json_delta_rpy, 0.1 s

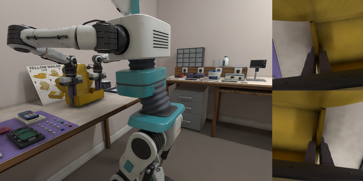R 480 -67 36, 10 0 -100, 4 -100 0, 9. L 478 144 35, 9 0 -100, 4 -100 0, 9. Base. Camera -341 623 300, 55 -80 -23, -83 -56 -4

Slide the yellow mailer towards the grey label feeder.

{"right": {"grip": 0.05}, "left": {"grip": 0.00}, "base": {"forward": -1.0, "left": 0.0, "turn_left": 0.0}}
